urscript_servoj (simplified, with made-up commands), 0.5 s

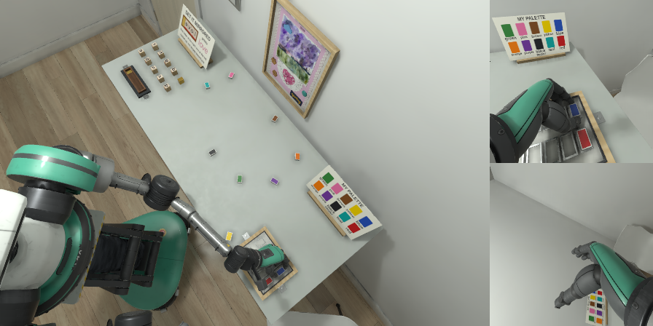R joints 60 -10 -6 127 -1 -89 101, 515 -99 559, 67 72 17, 74 -65 -13, 96, tips 15 -12 123, 21 106 124, 4 106 125, -13 107 122, -28 104 102. L joints 50 4 -41 66 -4 -64 96, 694 29 20, 38 -41 -83, -73 -69 0, 17, tips 15 -24 125, 15 -67 126, 6 -45 65, -10 -42 57, -22 -41 52. Torso joints 269. Base. Camera 538 46 1004, -2 35 -94, 99 12 3
right: servoj([1.0501, -0.1740, -0.1051, 2.2144, -0.0151, -1.5471, 1.7670])
right: rq_move(0)
right: set_thumb([0.015, -0.012, 0.123])
right: set_index([0.021, 0.106, 0.124])
right: set_middle([0.004, 0.106, 0.125])
right: set_ring([-0.013, 0.107, 0.122])
right: set_little([-0.028, 0.104, 0.102])
left: servoj([0.8714, 0.0742, -0.7163, 1.1596, -0.0612, -1.1163, 1.6726])
left: rq_move(209)
left: set_thumb([0.015, -0.024, 0.125])
left: set_index([0.015, -0.067, 0.126])
left: set_middle([0.006, -0.045, 0.065])
left: set_ring([-0.010, -0.042, 0.057])
left: set_little([-0.022, -0.041, 0.052])
set_torso([0.269])
set_base([0.000, 0.000, 0.0000])

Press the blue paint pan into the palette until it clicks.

left: servoj([0.8717, 0.0737, -0.7164, 1.1580, -0.0614, -1.1150, 1.6729])
left: rq_move(182)
left: set_thumb([0.015, -0.017, 0.125])
left: set_index([0.015, -0.075, 0.126])
left: set_middle([0.006, -0.044, 0.072])
left: set_ring([-0.010, -0.040, 0.062])
left: set_little([-0.022, -0.040, 0.057])
set_base([0.000, 0.000, 0.0001])
